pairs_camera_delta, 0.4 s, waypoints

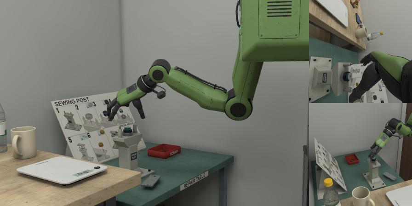R -100 48 1459, -9 74 67, -99 2 -15, 96, tips 15 -12 123, 23 106 124, 6 106 125, -10 40 66. Base. Camera 1265, -2 -99 -14

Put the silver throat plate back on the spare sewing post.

position x=+16 y=-3 z=-16 rotation rx=-4.2 ry=+3.9 rz=-0.1 grip=-26 thumb thumb_x=+0 thumb_y=+18 thumb_z=+1 index index_x=+0 index_y=-17 index_z=+1 middle middle_x=+0 middle_y=-15 middle_z=+0 ring ring_x=+0 ring_y=+0 ring_z=+0
